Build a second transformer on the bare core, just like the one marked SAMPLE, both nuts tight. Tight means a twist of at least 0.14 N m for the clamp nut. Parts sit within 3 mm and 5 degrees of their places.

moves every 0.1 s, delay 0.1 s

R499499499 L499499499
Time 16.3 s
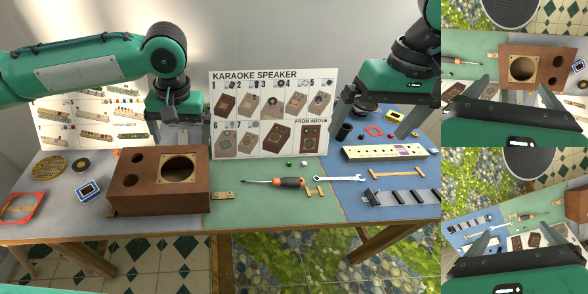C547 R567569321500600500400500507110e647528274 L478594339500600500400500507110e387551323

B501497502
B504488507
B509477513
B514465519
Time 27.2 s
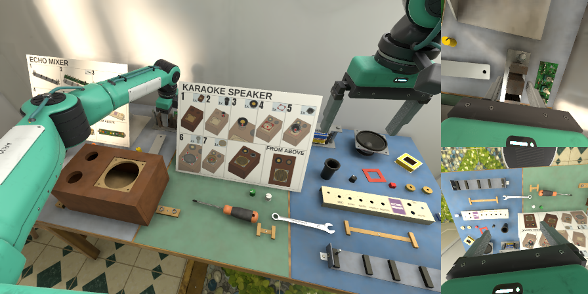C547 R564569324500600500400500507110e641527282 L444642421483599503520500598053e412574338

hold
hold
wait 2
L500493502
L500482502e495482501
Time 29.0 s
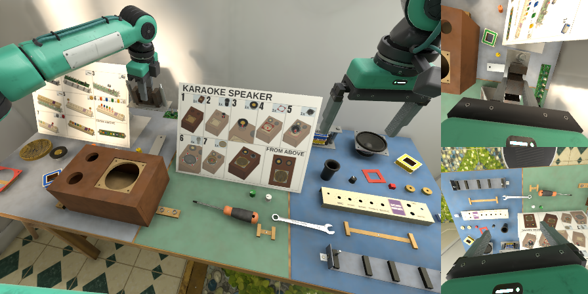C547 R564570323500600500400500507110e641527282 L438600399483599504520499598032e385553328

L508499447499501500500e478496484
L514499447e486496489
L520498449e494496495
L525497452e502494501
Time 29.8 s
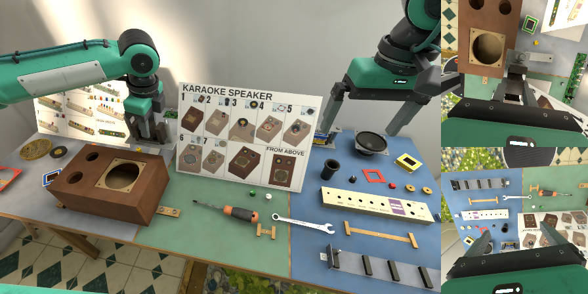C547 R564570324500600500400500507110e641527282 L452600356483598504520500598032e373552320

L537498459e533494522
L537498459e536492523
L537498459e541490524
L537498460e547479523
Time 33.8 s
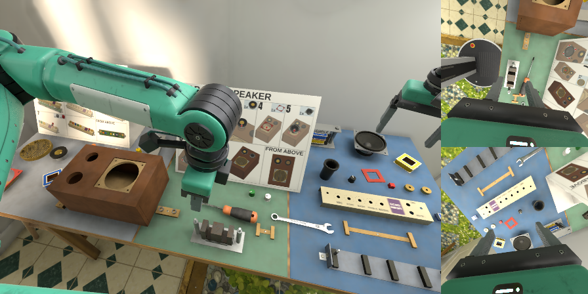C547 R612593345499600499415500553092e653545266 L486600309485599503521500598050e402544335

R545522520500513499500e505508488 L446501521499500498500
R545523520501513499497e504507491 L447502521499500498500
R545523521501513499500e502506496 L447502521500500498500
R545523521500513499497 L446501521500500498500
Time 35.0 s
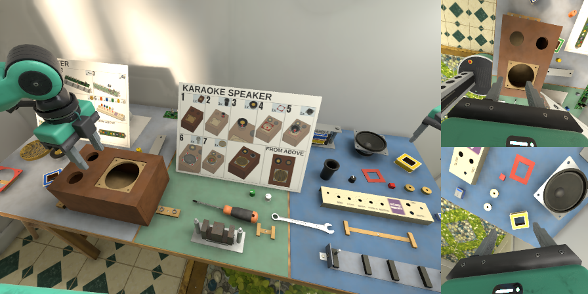C547 R661628365499600499450500587080e650555277 L419598334498600500521500598050e343556282

R500533502 L464501514
R499523502 L476501510
R499513502 L488502506500500500500
R499506501
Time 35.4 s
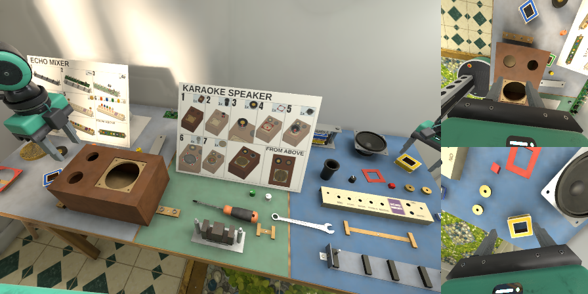C547 R662641366500600500451500587080e649560279 L404598339500600500521500598050e340557273

L499502501
hold
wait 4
R498502502
hold
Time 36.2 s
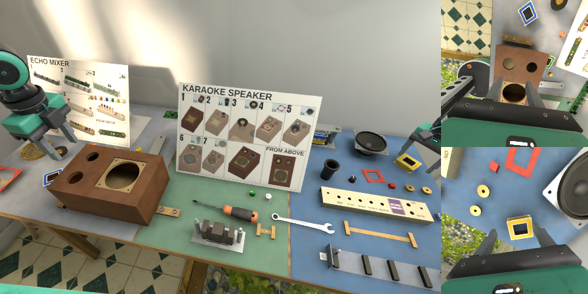C547 R662643366500600500451500587080e649561279 L403598339500600500521500598050e340557272

R498502502
hold
hold
R500504508
R501508514
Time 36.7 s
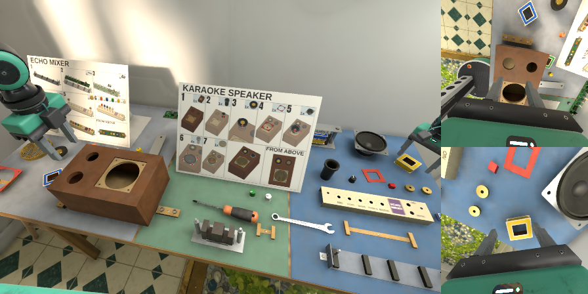C547 R662643366500600500451500587080e648561280 L403598339500600500521500598050e340557272

R501514512
R500516505
R500512501
R499506500
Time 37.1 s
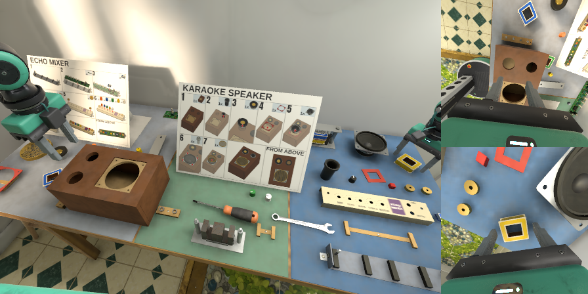C547 R663648370500600500451500587080e646564285 L403598339500600500521500598050e340557272

hold
hold
hold
R499501501500500500470
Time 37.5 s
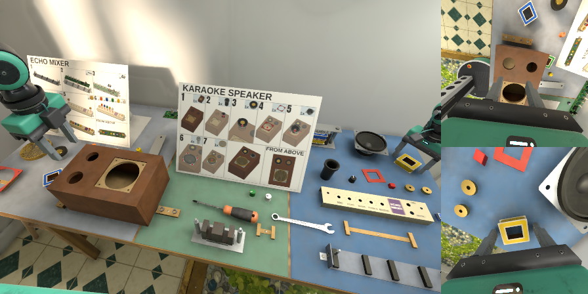C547 R663649370500600500451500587080e645564285 L403598339500600500521500598050e340557272

hold
hold
hold
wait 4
R499492501e504493495
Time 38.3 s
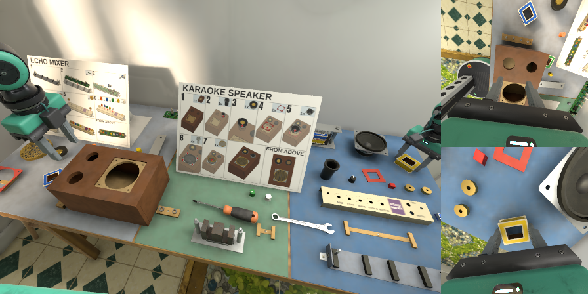C547 R663649370500600500451500587057e645564285 L403598339500600500521500598050e340557272

R499481501e506490492
R499466501e508485488
R498455500
R492448500
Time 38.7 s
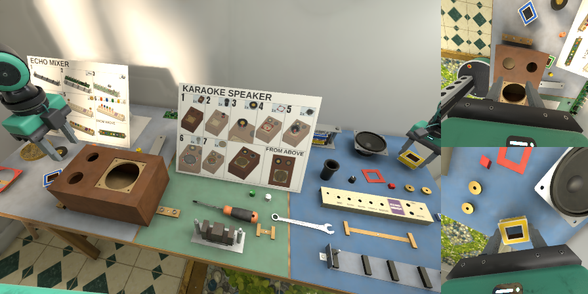C547 R663642369500600500451500587057e646561283 L403598339500600500521500598050e340557272

R484451496499502500500
R470461491499504500500
R459473486499505500500
R450486483500506500500
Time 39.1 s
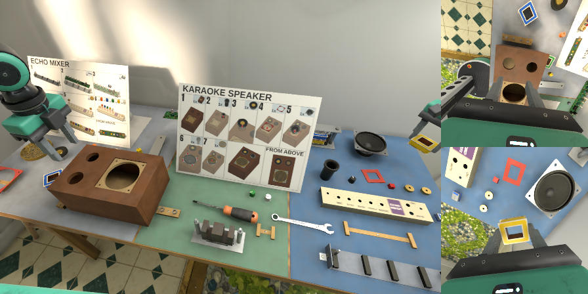C547 R656622367500600500453500588057e649553278 L403598339500600500521500598050e340557272

R447496482500507500500
R446501482500507501500e508498480
R446502483499507501500
R445501482499507501500
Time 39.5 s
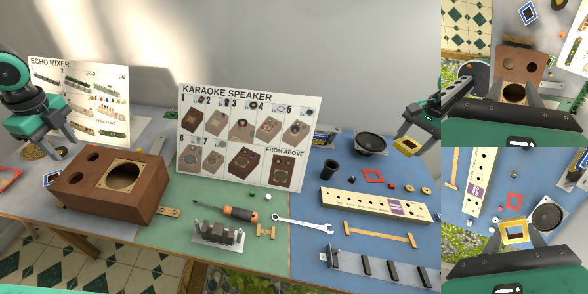C547 R638618360501600500460500592057e652551271 L403598339500600500521500598050e340558273

R445501482500506500500
R446501482500506500500
R446502482500507501500e502497494
R446501482500507501500
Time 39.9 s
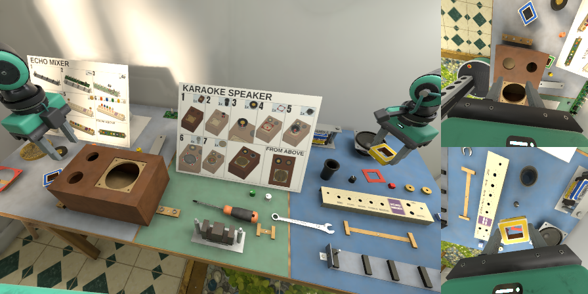C547 R613617351501600500470500596057e652550271 L403598339500600500521500598050e340557273

R445501482499507501500
R445501481499507501500
R446501482500506500504
R446501482500506500500e494495510
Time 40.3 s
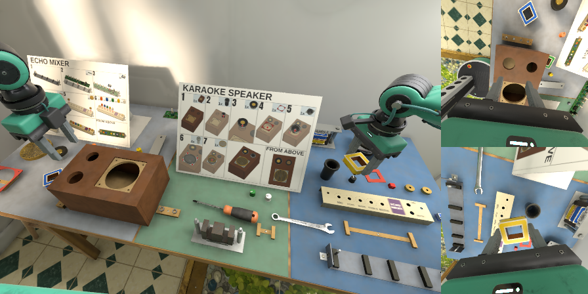C547 R591617342500600500481500598057e649548277 L403598339500600500521500598050e340557273

R446501482500507500500 Le501494501
R447501482500507501500
R446501482500507501500
R446501482499506501500
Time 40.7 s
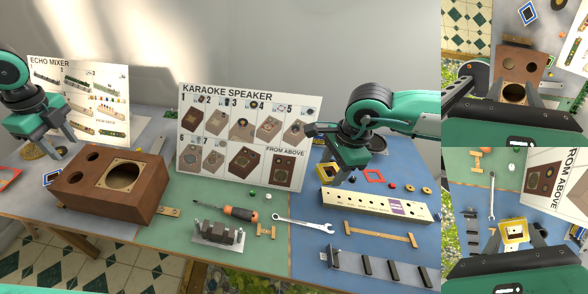C547 R569617333501600500490500600057e643545287 L403598339500600500521500598050e340556272

R446501482499506500500
R447501482500507500500e476494525
R447501482500507500500e475492525
R447500482500506501500e471494525
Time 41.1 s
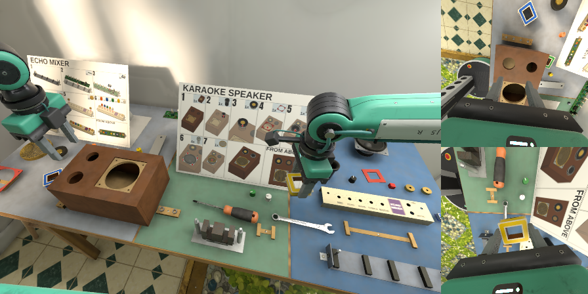C547 R546617325501600500500500600057e630543302 L403598339500600500521500598050e340556272

R446501482500506501500e467496526
R446501482500507500500e463496526
R447501482500507500500e459496524
R447501482500506500500e457496522
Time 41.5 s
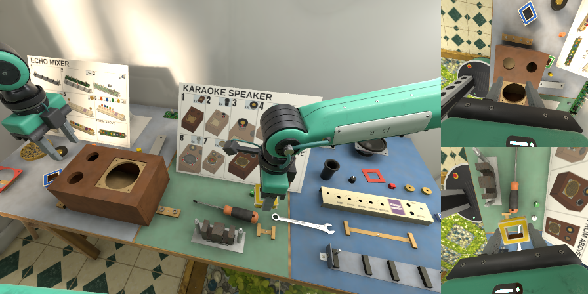C547 R524617316500600500510500599057e611541317 L403598339500600500521500598050e340556272

R448501482500506501500e457498519
R454506484500506501500e461501515
R464512488500505501500e469504510
R479517494
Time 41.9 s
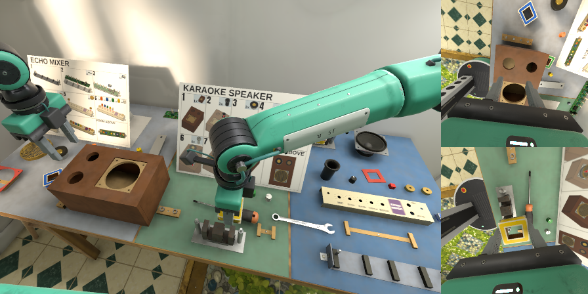C547 R503618308500600500519500598057e589541327 L404598339500600500521500598050e341556272

R492517499
R499512501
R500506501
hold
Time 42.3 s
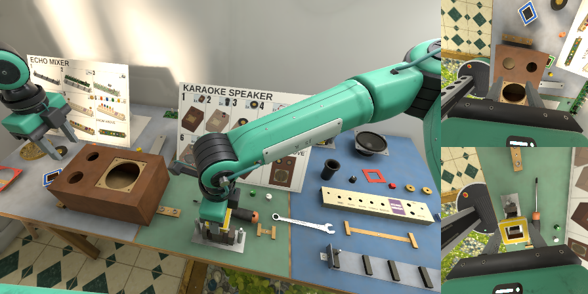C547 R498624306500600500521500598057e583545329 L404598339500600500521500598050e340556272

hold
hold
hold
R499507499
R498514497500501499500
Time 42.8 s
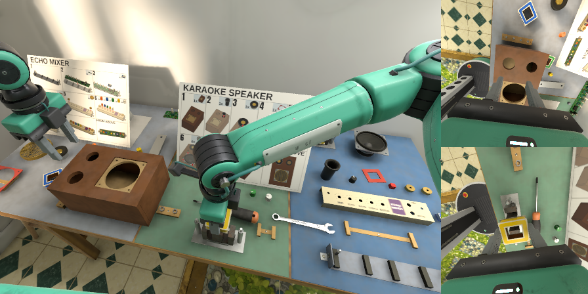C547 R498624306500600500521500598057e583545329 L404598339500600500521500598050e341556272

R498518498
R498518500
R499516500
R500513501
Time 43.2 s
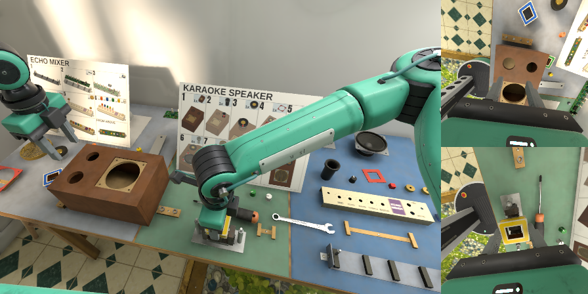C547 R498631305500600500522500597057e581549330 L404598339500600500521500598050e341556272

R500510501
R499508501
R499506501
hold
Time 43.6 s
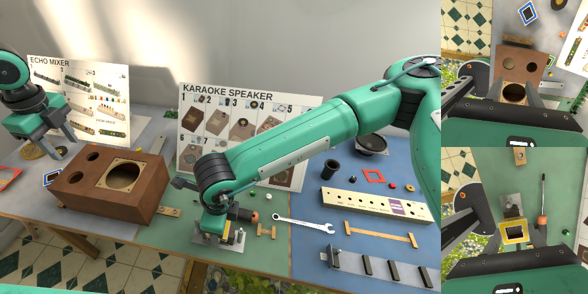C547 R498635305500600500522500597057e580552331 L404598339500600500521500598050e341556272

hold
hold
R499508501
R499515502
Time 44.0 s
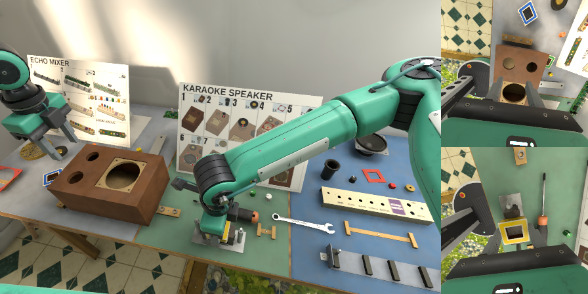C547 R498636305500600500522500598057e580552331 L404598339500600500521500598050e341556272

R499519502
R499519501e504508499
R499516501e505505499 Le500499502
R499511501e505503499
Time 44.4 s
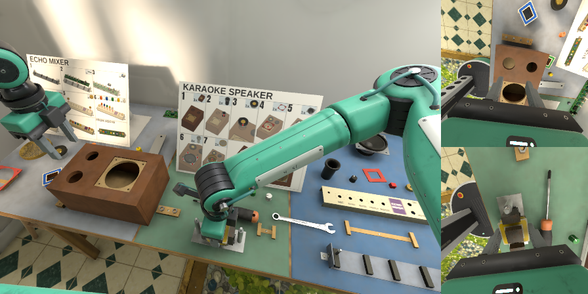C547 R498642305500600500522500598057e579555331 L404597339500600500521500598050e341555273

R499505501e507498499
hold
hold
R499503501
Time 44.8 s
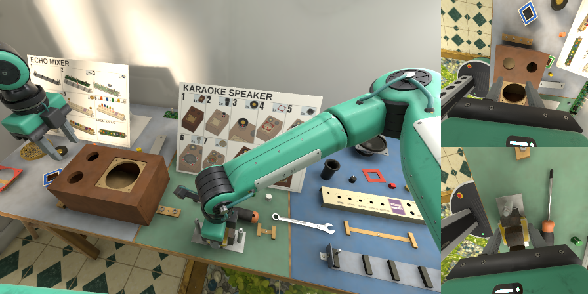C547 R498644305500600500522500597057e579558331 L404598339500600500521500598050e341557273

R499504501500500500519
hold
hold
hold
R499499501
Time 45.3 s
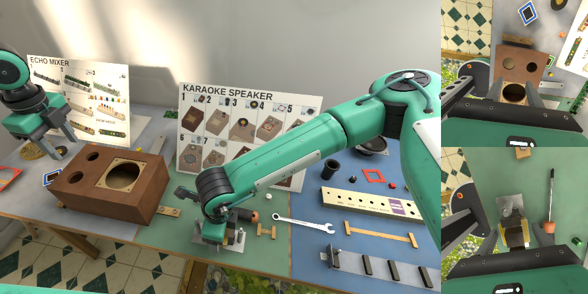C547 R498645305500600500522500597076e579558331 L404598339500600500521500598050e341557273

R499492501
R500482502
R504469504500501500500
R510461506500504500500
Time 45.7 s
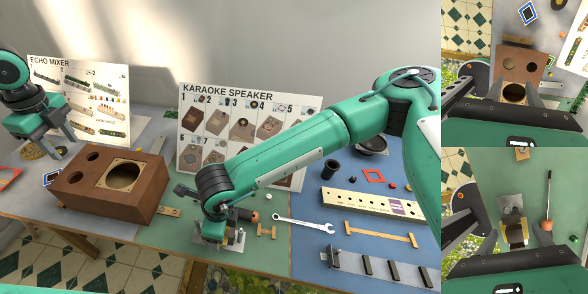C547 R498641305500600500522500597076e580556331 L404598339500600500521500598050e341557272

R523463511499508500500
R536471516499511500500e555476480
R545484519500513500500e561482474
R549495520500515499500e561490471
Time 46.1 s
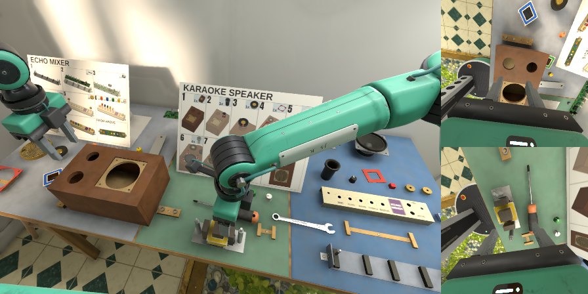C547 R508626309500600500532500595076e593546326 L404598339500600500521500598050e341557272

R550500521499515499500e561498467
R551501522500515499500e560498463
R551502521500516499500e559499459
R551501521500516500500e554500456
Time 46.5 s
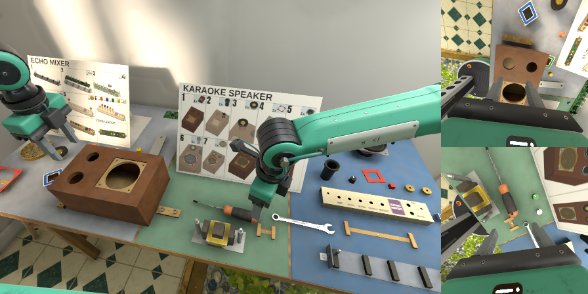C547 R529624317500600500552500585076e615544315 L404598339500600500521500598050e340557272

R550501522500515499500
R550502522500515499500
R550502521500515499500
R551502521500516499500
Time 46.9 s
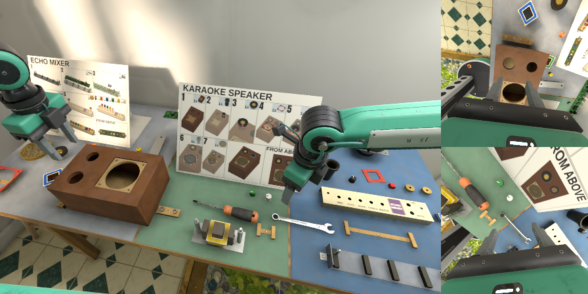C547 R550624326500600500570500571076e632545301 L403598339500600500521500598050e340557273

R551501521500516499500e534504455
R551501522500515500500e529503457
R550501522500515500500
R551502521500516499500
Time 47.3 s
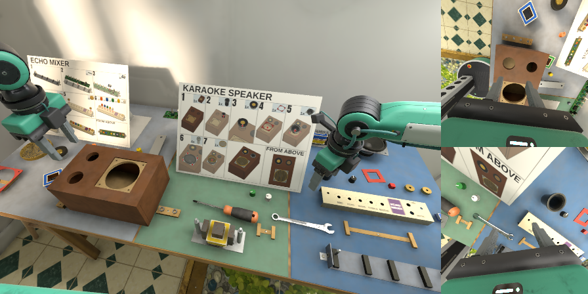C547 R572624335500600500584500554076e643546287 L403598339500600500521500598050e340557273

R551502521500515499500
R550502521500515499500
R550501522500515499500e513502473
R550501522500515499500
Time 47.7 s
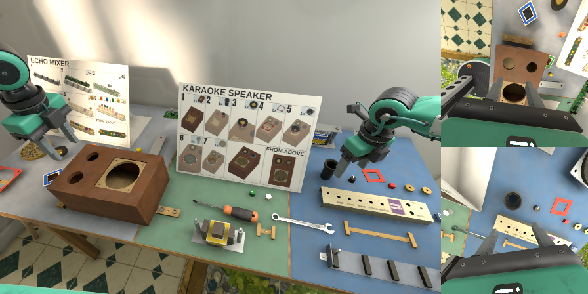C547 R594624344500600500594500533076e649549277 L403598339500600500521500598050e340557273

R551501522500516499500
R550504520500516499500
R546512519500514499500
R539522517500512499500
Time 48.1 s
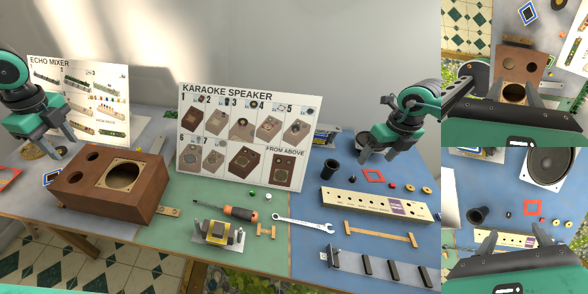C547 R615624353500600499599500511076e651549273 L403598339500600500521500598050e340557273

R527532512501508499500
R516538507501504499500e502511498
R506534504e502509497
R501524502500501500500e502507497
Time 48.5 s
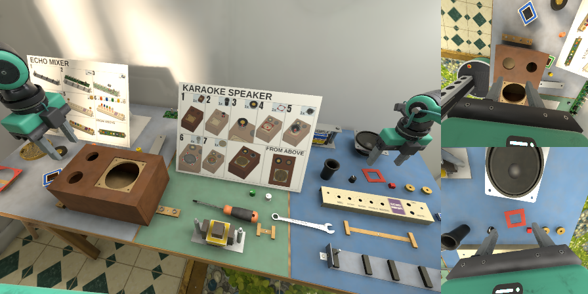C547 R628636358500600499600500498076e651553275 L403598339500600500521500598050e340557272

R499514501
R499507501
hold
hold
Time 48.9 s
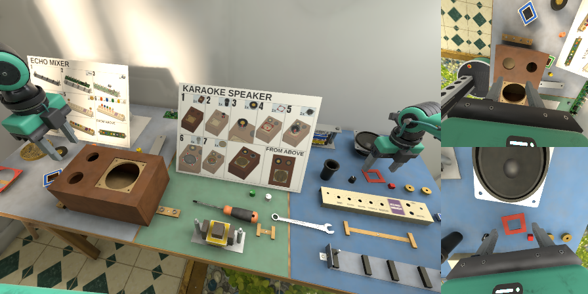C547 R628643358500600499600500497076e650556277 L403598339500600500521500598050e340557272

hold
R499509500500499500500
R498517499
R498520500500499500500
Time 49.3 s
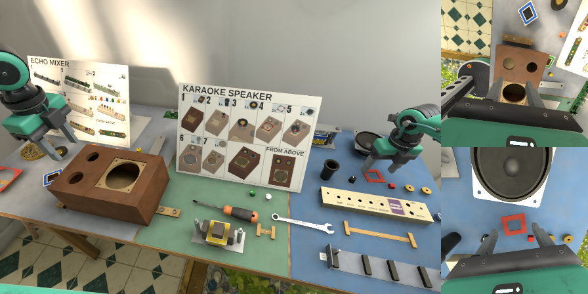C547 R628645358500600500600500498076e650556277 L403598339500600500521500598050e340557272

R499518501
R499511501
R499506501
hold
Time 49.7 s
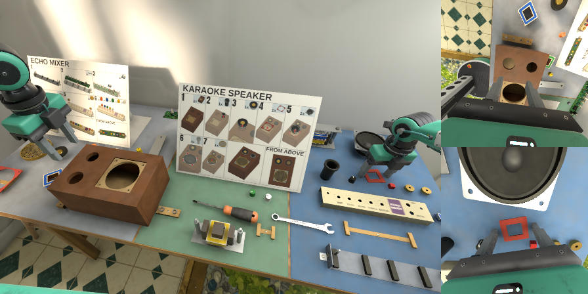C547 R628651358500600500600500498076e649558278 L403598339500600500521500598050e340557272

hold
hold
R499503501500500499476
hold
hold
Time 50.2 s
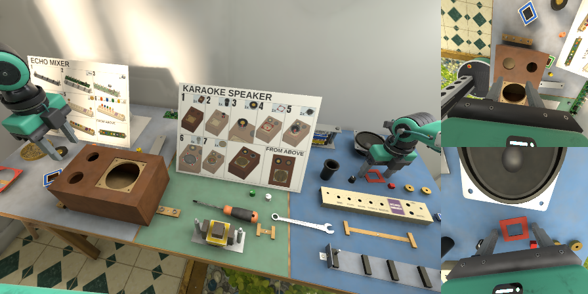C547 R628651358500600500600500498076e649558278 L403598339500600500521500598050e340557273

hold
hold
hold
R501494501
R501483501
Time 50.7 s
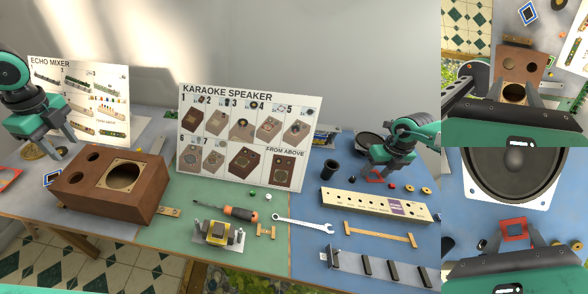C547 R628651358500600500600500498057e650558278 L403598339500600500521500598050e340557273

R499467501
R497457500
R490451498500498500500e508485480
R481453495499494500500e507485481
